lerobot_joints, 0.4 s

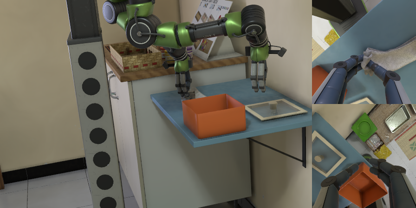R joints 22 -6 104 39 -90 102, 437 -289 166, 0 0 -100, -52 -85 0, 24, tips 0 -21 145, 12 20 146, -12 20 146. L joints -56 -23 102 -35 -92 -65, 242 87 67, 0 -6 -100, 57 82 -5, 0, tips 0 12 146, 12 -5 148, -12 -6 148. Torso joints 814. Base. Camera -41 -1773 611, 8 95 -30, 99 -12 -10
{"right_j1.pos": 22.0, "right_j2.pos": -5.8, "right_j3.pos": 103.8, "right_j4.pos": 39.4, "right_j5.pos": -90.0, "right_j6.pos": 102.3, "right_grip.pos": 19, "right_thumb_x.pos": 0.0, "right_thumb_y.pos": -21.1, "right_thumb_z.pos": 145.2, "right_index_x.pos": 11.5, "right_index_y.pos": 20.2, "right_index_z.pos": 146.2, "right_middle_x.pos": -11.5, "right_middle_y.pos": 19.8, "right_middle_z.pos": 146.4, "left_j1.pos": -55.9, "left_j2.pos": -23.2, "left_j3.pos": 102.0, "left_j4.pos": -35.0, "left_j5.pos": -92.0, "left_j6.pos": -65.0, "left_grip.pos": 0, "left_thumb_x.pos": 0.0, "left_thumb_y.pos": 11.6, "left_thumb_z.pos": 146.4, "left_index_x.pos": 11.5, "left_index_y.pos": -4.7, "left_index_z.pos": 147.8, "left_middle_x.pos": -11.5, "left_middle_y.pos": -5.7, "left_middle_z.pos": 148.3, "t1.pos": 814.4, "forward.pos": 0.0, "left.pos": 0.0, "turn_left.pos": 0.0}

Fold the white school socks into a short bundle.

{"right_j1.pos": 21.9, "right_j2.pos": -5.8, "right_j3.pos": 103.7, "right_j4.pos": 39.3, "right_j5.pos": -90.0, "right_j6.pos": 102.3, "right_grip.pos": 19, "right_thumb_x.pos": 0.0, "right_thumb_y.pos": -21.5, "right_thumb_z.pos": 144.8, "right_index_x.pos": 11.5, "right_index_y.pos": 20.7, "right_index_z.pos": 146.0, "right_middle_x.pos": -11.5, "right_middle_y.pos": 19.7, "right_middle_z.pos": 146.4, "left_j1.pos": -19.1, "left_j2.pos": -26.4, "left_j3.pos": 107.4, "left_j4.pos": -25.3, "left_j5.pos": -78.8, "left_j6.pos": -86.9, "left_grip.pos": 0, "left_thumb_x.pos": 0.0, "left_thumb_y.pos": -17.2, "left_thumb_z.pos": 130.0, "left_index_x.pos": 11.5, "left_index_y.pos": 16.9, "left_index_z.pos": 135.2, "left_middle_x.pos": -11.5, "left_middle_y.pos": 18.6, "left_middle_z.pos": 134.9, "t1.pos": 814.4, "forward.pos": 0.1, "left.pos": 0.0, "turn_left.pos": 0.0}
